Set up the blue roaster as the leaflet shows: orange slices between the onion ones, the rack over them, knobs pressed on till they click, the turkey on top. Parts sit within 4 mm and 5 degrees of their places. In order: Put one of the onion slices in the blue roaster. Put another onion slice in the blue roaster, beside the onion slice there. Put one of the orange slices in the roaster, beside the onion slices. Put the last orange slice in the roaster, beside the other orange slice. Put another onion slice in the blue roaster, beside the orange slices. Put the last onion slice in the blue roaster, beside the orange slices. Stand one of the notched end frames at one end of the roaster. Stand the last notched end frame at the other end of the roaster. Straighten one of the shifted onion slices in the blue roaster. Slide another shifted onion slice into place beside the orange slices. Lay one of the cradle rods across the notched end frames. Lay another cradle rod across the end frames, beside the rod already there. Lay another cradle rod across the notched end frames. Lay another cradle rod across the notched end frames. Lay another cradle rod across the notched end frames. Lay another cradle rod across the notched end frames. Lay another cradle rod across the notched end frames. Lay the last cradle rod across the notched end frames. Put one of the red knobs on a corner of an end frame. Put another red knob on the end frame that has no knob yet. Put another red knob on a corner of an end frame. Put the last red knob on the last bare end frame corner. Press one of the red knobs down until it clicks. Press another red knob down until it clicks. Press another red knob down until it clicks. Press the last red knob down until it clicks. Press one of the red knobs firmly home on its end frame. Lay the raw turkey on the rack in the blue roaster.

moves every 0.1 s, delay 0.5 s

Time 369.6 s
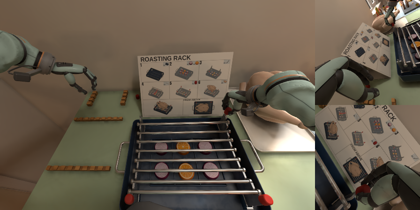C548 R564597326500600499476501597014t513525605i518552605m504552605e618572251 L436570334517598491418508443018t513476605i518446605m504446606e372539264 E516537

R501500499
Rt499502500i499501500m499500500
Rt499503500i498501501
Rt499505500i497501501m499500501
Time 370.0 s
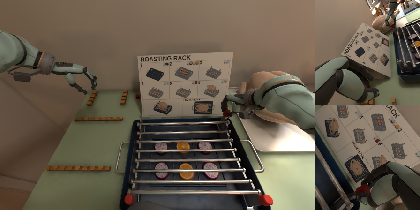C549 R565600326500600499476501597014t513525605i518552605m504552605e618574250 L436570334517598490418508443018t513476605i518446605m504446606e372539264 E516537

Rt499507499 Le500511505
Rt499508498i500498499m500498500 Le499526508
Rt500508498i502495498m501496499 Le500534511
Le504540513
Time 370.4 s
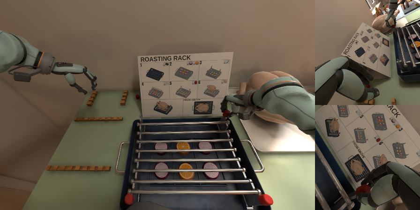C548 R565601326500600499476501597016t513524605i518553605m503553605e618575250 L436570334517598491418508443018t513476605i518446605m504446606e372539264 E516537

Le508542516
R500499499t499501499i500499500m500498499 Le512541517
Ri500498500m500498498 Le516542519
Rt499502498m500497497 Le517534517
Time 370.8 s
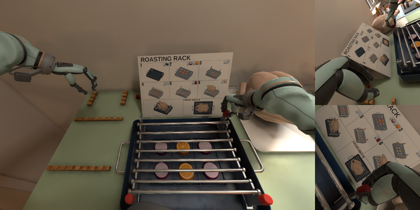C548 R565601326500600499476501597015t512526605i516554606m503554606e618575250 L436570334517598491418508443018t513476605i518446605m504446606e372545266 E516537

Rt500504497i500496499m501496496
Rt500506498
Rt501509498i499497499m501495499
hold
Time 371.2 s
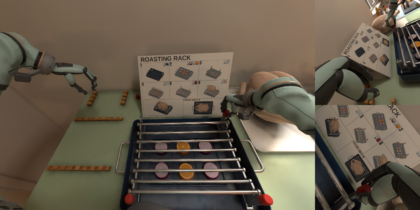C548 R565601326500600499476501597016t512525605i518553606m503553606e618575250 L436570334517598491418509443018t513476605i518446605m504446606e375563272 E516537

Rt500502501i500501500m499500502
Rt500501500i501500500m499500500 L503503504499498500500t500505500i500494500m500494500
Rt500500499i500499500m500500499 L508511512499495499500t500509500i500491500m500491500e509511509
R501498499t500499499i500500499m501500498 L513520520498492498500i500492500e514519513
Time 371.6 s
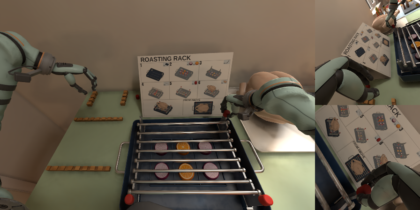C548 R564601326500600499476501597015t512524604i518552605m504552603e618575250 L436570334517598491418508443018t513476605i518446605m504446606e379572276 E516537

R501497499t500498500i500501500m501501499 L516528527497489498500e518521515
R500495499t500498500i500502500m500502499 L518531531497487497500e521522515
R500493499t500497500i500504500m500503500 L519531532497486497500e524523515
R503489496500500501500t500493500i500510500m500508501 L519531531497486498500e526523515
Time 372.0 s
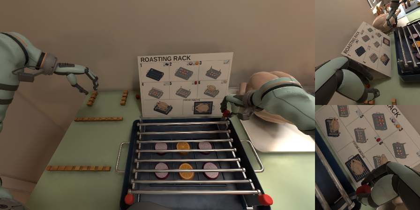C548 R565601326500600499476501597017t512524605i518553606m503554605e618575250 L437572336517598490420508441023t513479605i518443605m503443606e379572276 E516537

R508483492 L519531531497486498500
R518480485500498502500m499505501 L519531532497487497500
R530479475500496504500 L519531532498487497500
R538479469501496505500e523488458 L519532531498486498500
